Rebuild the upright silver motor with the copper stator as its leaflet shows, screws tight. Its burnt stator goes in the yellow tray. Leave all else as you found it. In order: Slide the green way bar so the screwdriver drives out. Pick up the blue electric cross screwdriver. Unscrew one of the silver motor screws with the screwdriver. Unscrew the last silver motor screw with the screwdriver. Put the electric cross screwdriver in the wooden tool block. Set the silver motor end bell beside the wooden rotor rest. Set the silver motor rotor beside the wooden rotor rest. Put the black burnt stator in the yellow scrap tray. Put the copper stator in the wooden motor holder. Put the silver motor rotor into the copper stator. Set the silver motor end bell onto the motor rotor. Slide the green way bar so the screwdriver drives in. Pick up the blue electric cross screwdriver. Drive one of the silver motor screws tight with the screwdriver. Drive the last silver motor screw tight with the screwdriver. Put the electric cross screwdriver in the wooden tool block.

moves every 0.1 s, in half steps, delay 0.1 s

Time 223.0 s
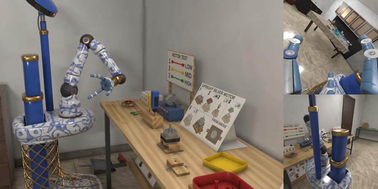C514 R436596665451508413415475546142t500418647i571541647m429541647e411533734

hold
R500496500
R500484500e500484500
R500470500e501468501
R500458500e500458500
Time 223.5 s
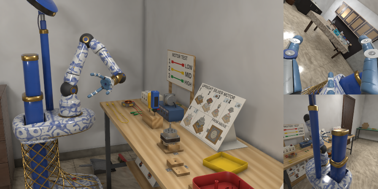C514 R436594665451508413415475546142t500418647i571541647m429541647e411531734

R500448500e493454496
R500450500e494456494
R500458500e499460499
R500462500e501462501
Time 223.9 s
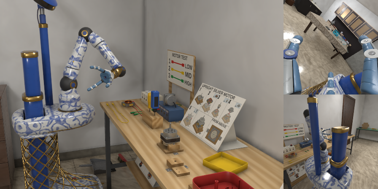C514 R436582665451508413415475546142t500418647i571541647m429541647e410520733

R500460500e500460500
R500460500e501460501
R500460500e501460501
R500460500e500460500
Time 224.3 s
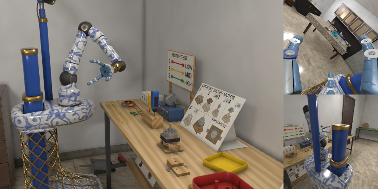C514 R436574665451508413415475546142t500418647i571541647m429541647e410513733

R499460499e500460500
R499468499e506464506
R500482500e511474509
hold
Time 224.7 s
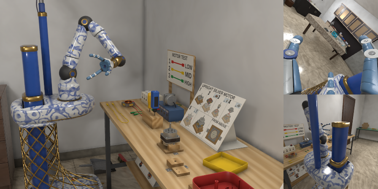C514 R436567665451508413415475546142t500418647i571541647m429541647e411503734

hold
R500498500
hold
hold
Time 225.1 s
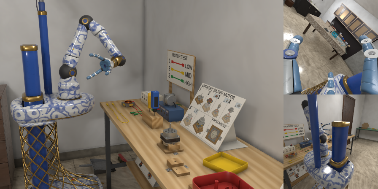C514 R436566665451508413415475546142t500418647i571541647m429541647e411503734

B500499500
B500496500
B500492500
B500487500
B500482500
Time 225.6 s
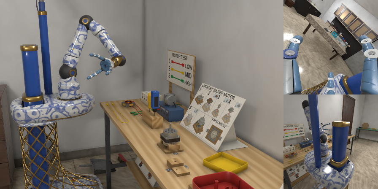C514 R437566663451508413415475546142t500418647i571541647m429541647e412503732

B499477500
B499473500
B499469500
B500465500
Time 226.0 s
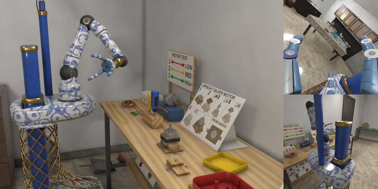C514 R440566654451508413415475546142t500418647i571541647m429541647e415503723

B500461500
B499457500
B499454500
B499451500
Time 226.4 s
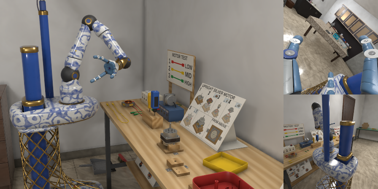C514 R447566636451508413415475546142t500418647i571541647m429541647e424503702

B499448500
B499446500
B499444500
B499442500
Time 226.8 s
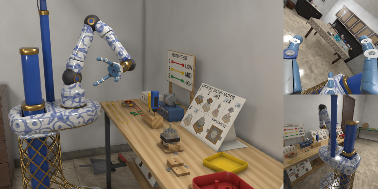C514 R456566614451508413415475546142t500418647i571541647m429541647e432503680

B499442500
B499441500
B499440501
B499440501
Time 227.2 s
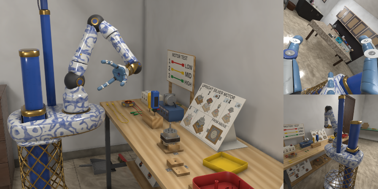C514 R464566593451508413415475546142t500418647i571541647m429541647e439503662

B499440500
B499441500
B499442500
B499443500
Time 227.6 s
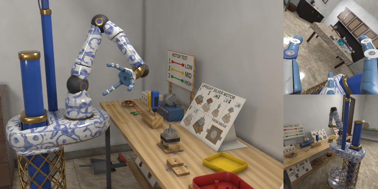C514 R474566568451508413415475546142t500418647i571541647m429541647e449503637

B499445500
B499448500
B499451500
B499453500
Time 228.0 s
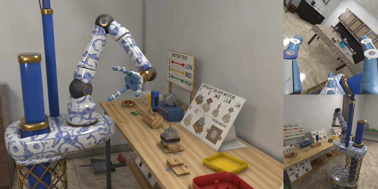C514 R482566545451508413415475546142t500418647i571541647m429541647e458503614

B499456500
B499460500
B499464500
B500467500
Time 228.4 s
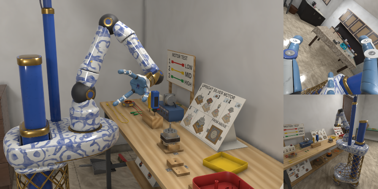C514 R490566525451508413415475546142t500418647i571541647m429541647e466503593

B500471500
B499476500
B499481500
B500485500
